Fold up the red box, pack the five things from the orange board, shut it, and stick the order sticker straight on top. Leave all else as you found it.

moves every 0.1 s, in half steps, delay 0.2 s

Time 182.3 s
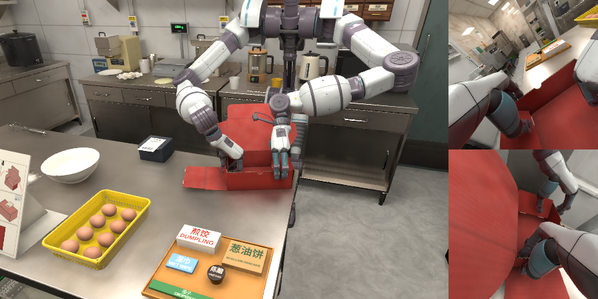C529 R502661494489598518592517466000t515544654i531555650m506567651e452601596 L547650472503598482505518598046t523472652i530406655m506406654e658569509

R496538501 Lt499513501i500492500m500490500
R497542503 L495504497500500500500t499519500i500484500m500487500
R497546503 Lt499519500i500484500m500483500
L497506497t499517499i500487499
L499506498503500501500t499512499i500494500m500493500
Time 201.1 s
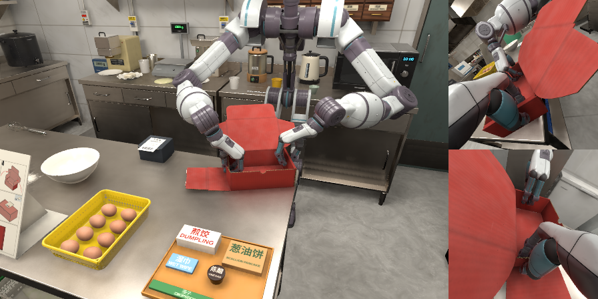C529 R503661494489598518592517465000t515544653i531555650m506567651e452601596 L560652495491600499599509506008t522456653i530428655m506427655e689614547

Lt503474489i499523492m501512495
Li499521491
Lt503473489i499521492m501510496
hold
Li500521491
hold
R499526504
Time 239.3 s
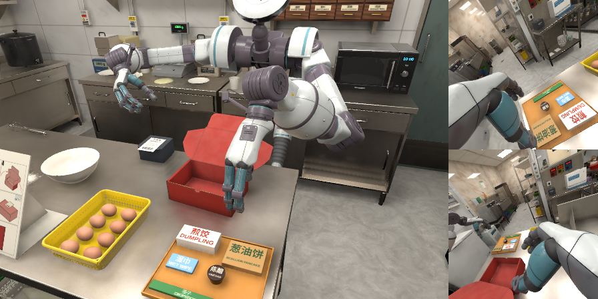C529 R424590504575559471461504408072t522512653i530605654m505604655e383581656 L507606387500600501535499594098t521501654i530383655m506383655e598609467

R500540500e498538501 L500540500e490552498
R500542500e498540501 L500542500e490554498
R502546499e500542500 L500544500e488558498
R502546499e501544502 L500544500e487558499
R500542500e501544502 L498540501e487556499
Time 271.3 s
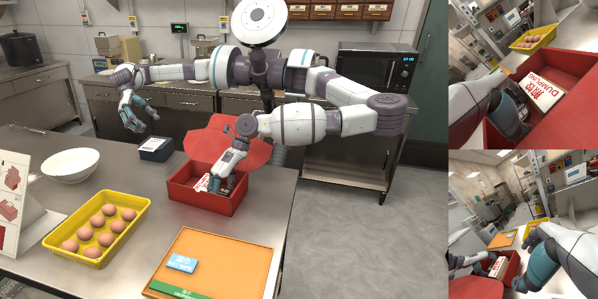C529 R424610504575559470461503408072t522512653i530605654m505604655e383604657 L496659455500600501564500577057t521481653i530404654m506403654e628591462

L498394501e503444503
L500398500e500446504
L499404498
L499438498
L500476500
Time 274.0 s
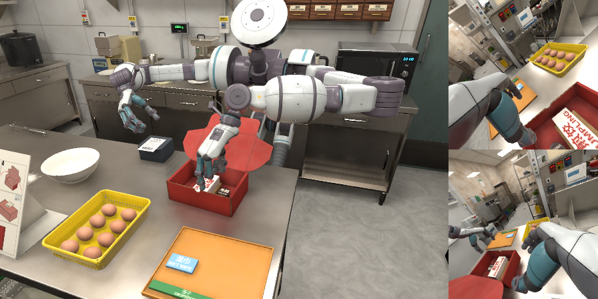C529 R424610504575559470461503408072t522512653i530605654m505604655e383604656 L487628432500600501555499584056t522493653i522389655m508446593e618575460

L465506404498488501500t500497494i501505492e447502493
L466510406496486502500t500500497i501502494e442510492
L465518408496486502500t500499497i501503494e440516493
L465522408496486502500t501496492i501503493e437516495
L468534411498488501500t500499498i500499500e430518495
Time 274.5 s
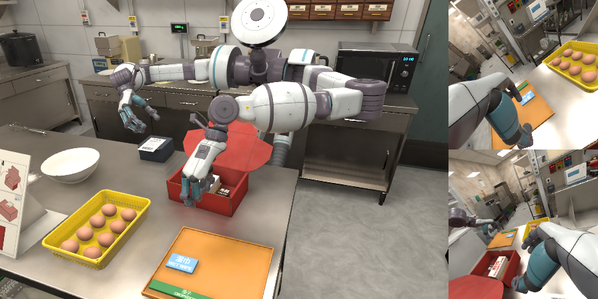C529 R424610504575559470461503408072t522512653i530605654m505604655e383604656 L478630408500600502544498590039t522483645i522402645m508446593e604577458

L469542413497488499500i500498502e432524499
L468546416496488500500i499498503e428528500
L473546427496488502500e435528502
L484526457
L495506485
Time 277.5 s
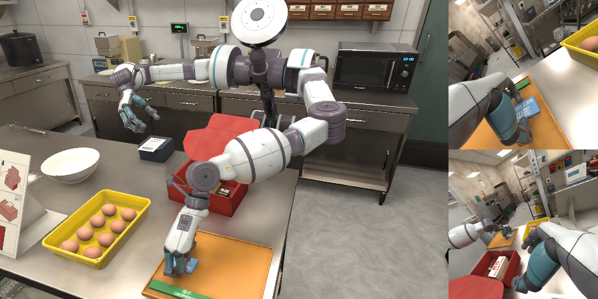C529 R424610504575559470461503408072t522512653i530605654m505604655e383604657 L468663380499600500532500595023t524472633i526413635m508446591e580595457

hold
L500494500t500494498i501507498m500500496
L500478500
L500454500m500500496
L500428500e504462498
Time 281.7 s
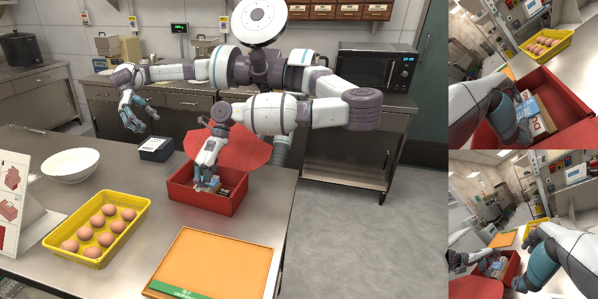C529 R424610504575559470461503408072t522512653i530605654m505604655e383604657 L481652461500600500541500591026t524474634i525411636m508444579e605584457

Lt500501501m500500507
L500494500m500500507
L500456500
L499414498t500498496i500502497e506450504
L500388489t500495497i501505497m500500501e505438507
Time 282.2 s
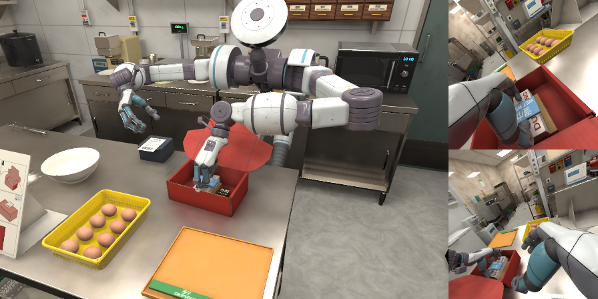C529 R424610504575559470461503408072t522512653i530605654m505604655e383604657 L481652461500600500541500591033t524478637i524405639m508445590e605584457

L498396475t500495497i501505497e505448507
L496430441i501504499e509470505
L493464407500498500500i500503500e510488502
L494490389t500499500i500502500e503500501
L492500386500496500500t501500500i500501500e499510498
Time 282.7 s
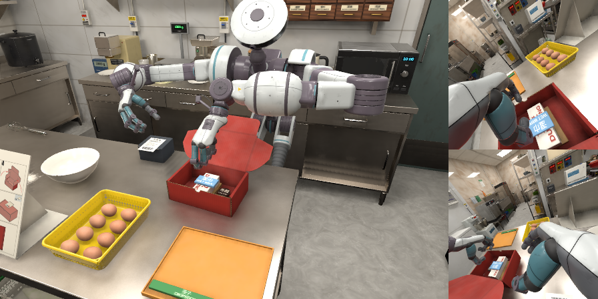C529 R424610504575559470461503408072t522512653i530605654m505604655e383604657 L481629455500600500541500591025t524473633i525411635m508445593e607572459

L492500386t500498500i500503499m500500499e495510498
L493504388t500499500i500501500m500501500e488514497
L492502386498498501500i500502500e486510497
L492504386498496501500t500499500i500499500m500500501e477508497
L492504386e472510497
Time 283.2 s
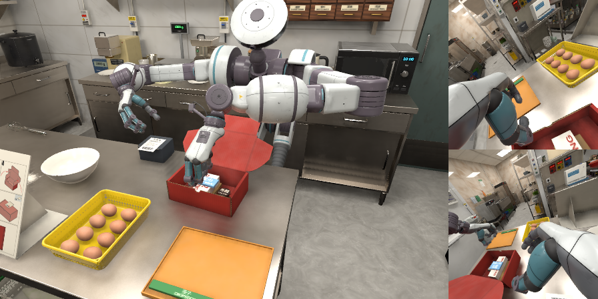C529 R424610504575559470461503408072t522512653i530605654m505604655e383604656 L479628427500600501539499592022t524472633i525414635m508446592e606574458

L492508386e468512496
L492512386496498502500e463518496
L492516386496496502500e457520497
L492528390e451522497
L493536392e445524498
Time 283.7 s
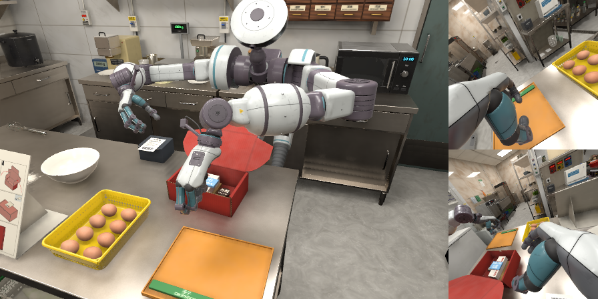C529 R424610504575559470461503408072t522512653i530605654m505604655e383604657 L477628401500600501537499593021t524471633i525413635m508446593e598576457

L493544394498498501500e436532499
L493548394e429538502
L492554397496496502500e420538506
L492550405
L494534440496498500500
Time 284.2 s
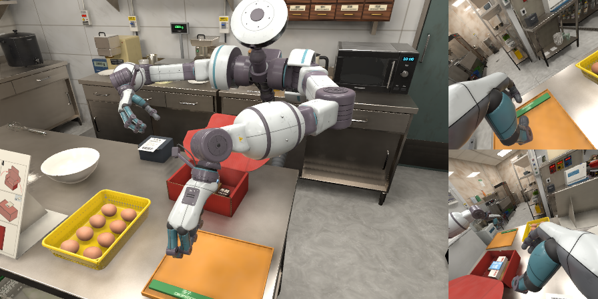C529 R424610504575559470461503408072t522512653i530605654m505604655e383604657 L475637370500600502535498593021t524471633i525413635m508446593e581583457

hold
L501502497
L503500501
hold
hold
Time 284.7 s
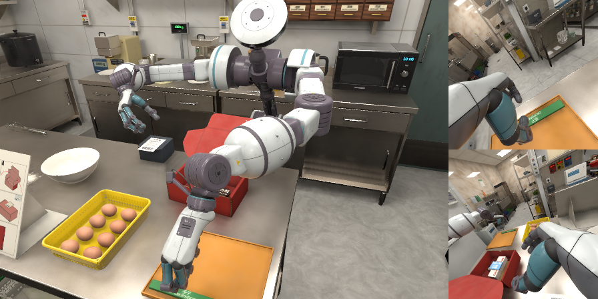C529 R423610504575559470461503408072t522512653i530605654m505604655e383604656 L473644357500600501534499594021t524471633i525413635m508446593e569588459

L497504499
L497502499
L497502499
hold
hold
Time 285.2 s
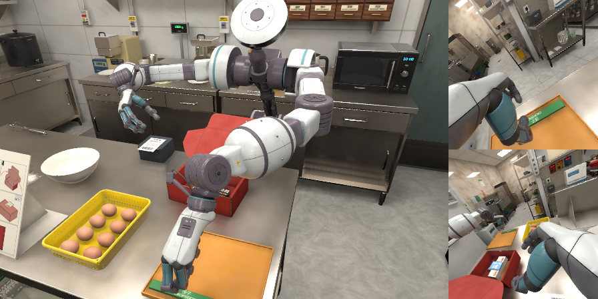C529 R424610504575559470461503408072t522512653i530605654m505604655e383604657 L473644357500600500534500594021t524471633i525413635m508446593e569589459

L500500500
L502518504
L507552510
L508576514500502500500
L508576509e515530495
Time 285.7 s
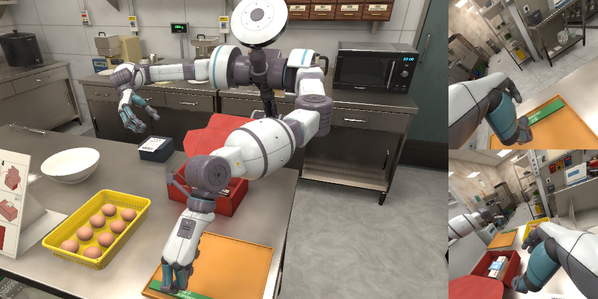C529 R424610504575559470461503408072t522512653i530605654m505604655e383604656 L473646357500600500534500594021t524471633i525413635m508446593e569589459

L504558505
L502542504
L501528506
L503514507
L505506511
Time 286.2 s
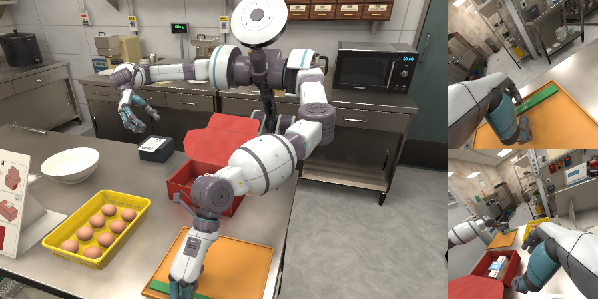C529 R424610504575559470461503408072t522512653i530605654m505604655e383604656 L475662359500600500535500594021t524471633i525413635m508446593e572596458

L506502515
L506502513
hold
hold
hold
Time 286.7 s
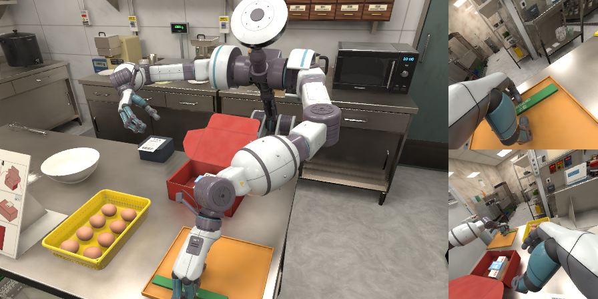C529 R424610504575559470461503408072t522512653i530605654m505604655e383604656 L476663362500600500535500594021t524471633i525413635m508446593e576597458

hold
L500498500
L502496499
hold
hold
hold
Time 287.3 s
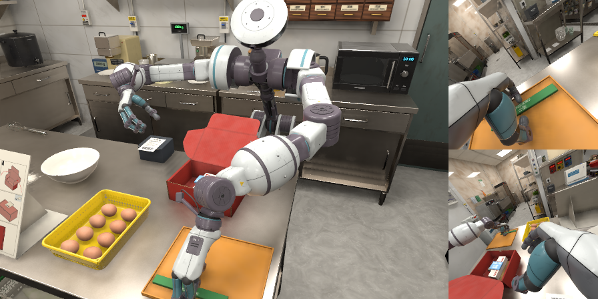C529 R424610504575559470461503408072t522512653i530605654m505604655e383604656 L476663362500600500535500594021t524471633i525413635m508446593e576597458

L498500496498500501500t500497500i500503500
L497502493494500502500t500495500i501505500
hold
Li501505500
Li500505500
Lt500499500
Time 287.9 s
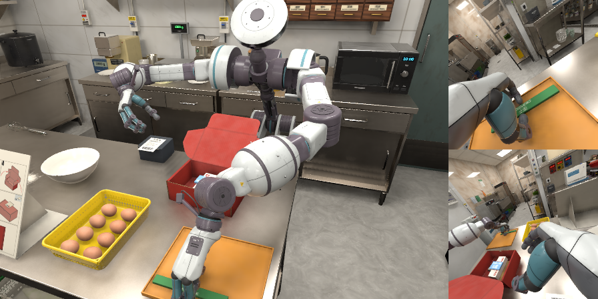C529 R424610504575559470461503408072t522512653i530605654m505604655e383604657 L475663361499600498535503594015t524467633i526417635m508446593e577597458

Lt500498500i500505500
Lt500497500i501505500
Lt500496500
Lt500501500i500500499
Lt500499499i500502499m500500498
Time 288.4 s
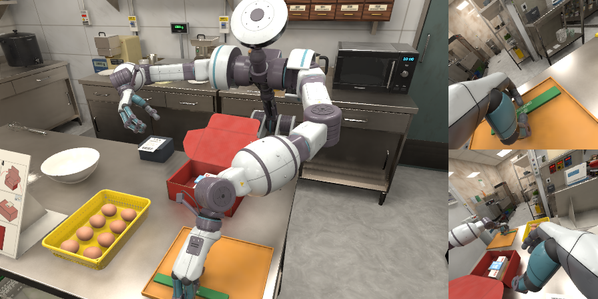C529 R424610504575559470461503408072t522512653i530605654m505604655e383604657 L475663361499600498535503594008t524464634i527424636m508446593e577597458

Lt500498498m500501496
Li500503499
Lt500496499i500503499m500500496
Lm500500496
Lt500496499i501504499m500500496
L499500498t500495499i501505499m500500496
L499490498
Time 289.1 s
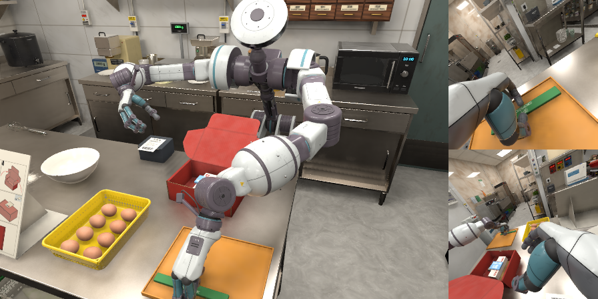C529 R424610504575559470461503408072t522512653i530605654m505604655e383604657 L475663361499600498535503594008t524464633i527424635m509446588e577597458

L500474500t501493498i501506498m500500496
L500444500
L500420504i501507497m500500497e507456497
L501410523500504500500m500499497e524448494
L503416547500510500500e545454494
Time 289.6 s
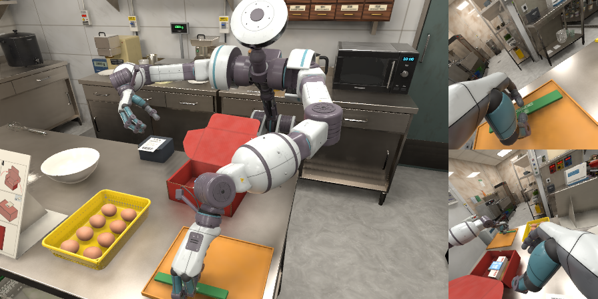C529 R424610504575559470461503408072t522512653i530605654m505604655e383604657 L475658361499600498535503594007t524463634i527425636m509446582e577595458

L505428572502514499500e564460496
L507438586502516499500e569462499
L507448597502518499500
L507454602504520498500
L507464606504520498500e558478503
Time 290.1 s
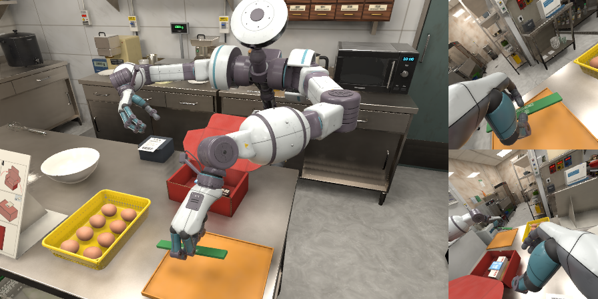C529 R424610504575559470461503408072t522512653i530605654m505604655e383604657 L476638374499600497543503590008t524463634i527425636m509445579e590583457

L505470607504520498500e554480505
L506482611504520498500e553488506
L507492612504522498500e548496505
L506494611504522500500e546498506
L507500612504522500500e537496506
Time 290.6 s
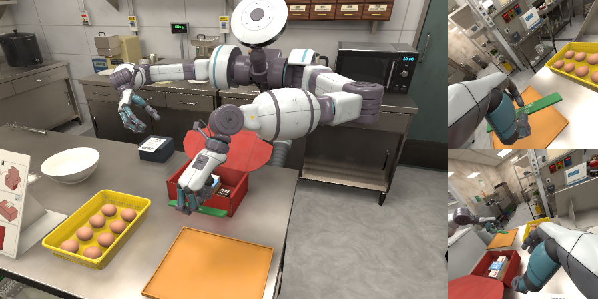C529 R424610504575559470461503408072t522512653i530605654m505604655e383604657 L478630398499600497556503583008t524463634i527425636m509445579e605579458

L505502613504522498500e533498505
L505500613504520498500e528500505
L505500613504520498500e524496505
L507502612504522498500e519496505
L506504611504522498500e517500504
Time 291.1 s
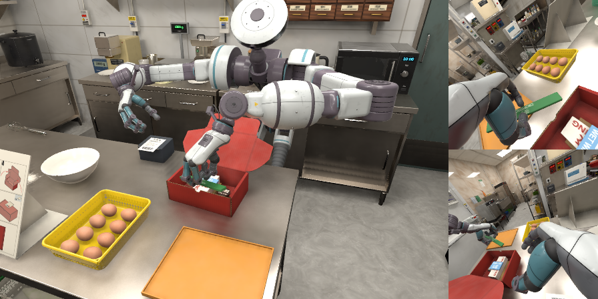C529 R424610504575559470461503408072t522512653i530605654m505604655e383604657 L480629429499600498571502570008t525463634i527425636m509445579e615578459

L507508606504520498500e514502503
L506530585502516499500e507510501
L504552559502512499500
L500568530
L500570511
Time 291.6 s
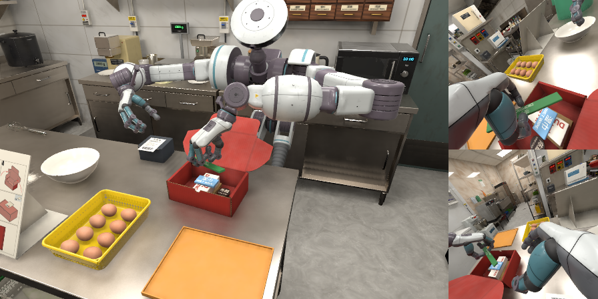C529 R424610504575559470461503408072t522512653i530605654m505604655e383604656 L482631456500600499582501557008t525463634i527425636m509445579e620578460

L499546503
hold
hold
L500500500
L499504498
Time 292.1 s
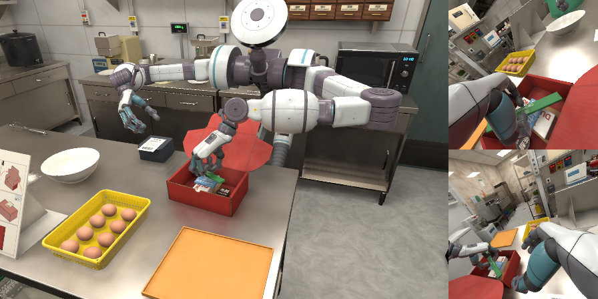C529 R424610504575559470461503408072t522512653i530605654m505604655e383604656 L482644460500600500584500555008t525463634i527425636m509445579e620585460

L500518496
L501532493e500510500
L502538495
L501534497
L500522500
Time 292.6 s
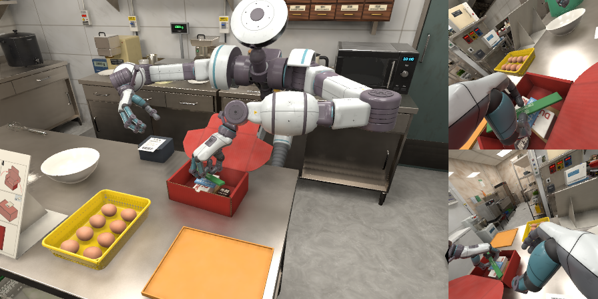C529 R424610504575559470461503408072t522512653i530605654m505604655e383604657 L482647459500600500584500555008t525463634i527425636m509445579e620586460

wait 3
L500504500
L500500500t501495498i501505498m500499500
Lt500498499i500502499m500499500
Lt500501500i500499500m500501500
Lm500501500
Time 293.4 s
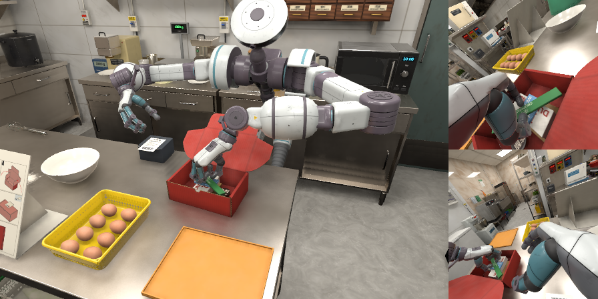C529 R424610504575559470461503408072t522512653i530605654m505604655e383604657 L482650459500600500584500555008t525463634i527425636m509445579e620588460

Lt500501500i500498500
Lt500502500
Lt500504500i499497500
Lt500507501i499492500m500500504
Lt500504500i499492500m500500507
Lt500501500m500500507
L500498500m500500508
L500486500m500500507
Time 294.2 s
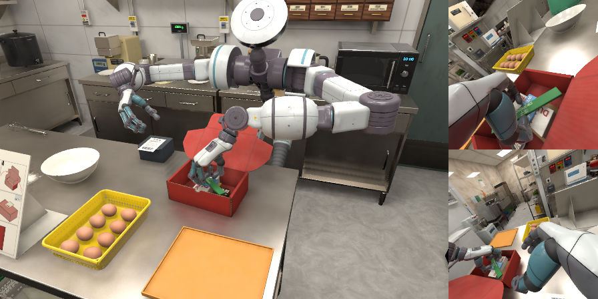C529 R424610504575559470461503408072t522512653i530605654m505604655e383604657 L482651459500600500584500555018t525470634i526417636m509446583e620588460

L501472497t500499500
L502454490m500500503e507474501
L505442481e508464503
L505432472
L506434469
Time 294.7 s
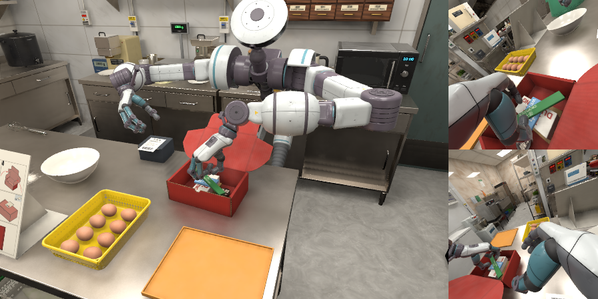C529 R424610504575559470461503408072t522512653i530605654m505604655e383604657 L482644457500600500584500555018t524468634i525415636m509446592e620586460

L507458480
L502484490
hold
hold
hold
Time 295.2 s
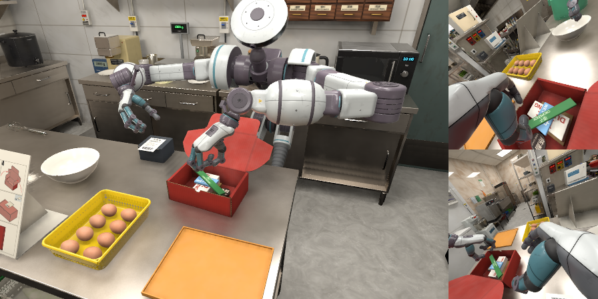C529 R424610504575559470461503408072t522512653i530605654m505604655e383604657 L483633453500600500584500555018t524468634i525415636m509446593e622580461

Lt500503504i499495506m500500505
Lt500515515i499482516m499496524
Lt501532519i501466518m497471550
Lt499538514i503466511m497434554
Lt499530504i506474502m498437536
Lt497516499m500456512
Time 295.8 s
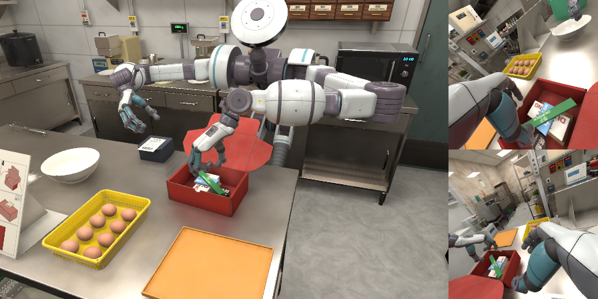C529 R424610504575559470461503408072t522512653i530605654m505604655e383603657 L483633452500600500584500555059t525490651i525388654m506433631e622580460

Lm501478500
hold
Lm500494500
R500494500 L500494500m500498500e500504500
R500484500e502510495 L500484500e501522497
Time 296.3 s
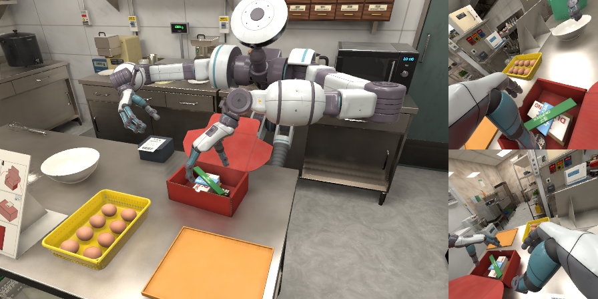C529 R424610504575559470461503408072t522512653i530605654m505604655e383603657 L483633452500600500584500555119t522513652i530370653m506371654e622580460

R500472500e501508493 L500472500e498528501
R500464500e503498492 L503464501e496520502
R500452500e503486492 L500450500e495506504
R501444502e502480490 L500444500e493500505
R501442502e502478490 L498444501e492494506
